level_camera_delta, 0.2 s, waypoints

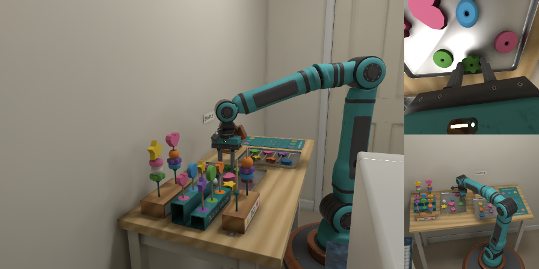R 85 389 1088, 0 100 0, -94 -1 34, 38. Camera 413, -1 23 97, 100 4 0

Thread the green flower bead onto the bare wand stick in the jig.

R500500500500500500498
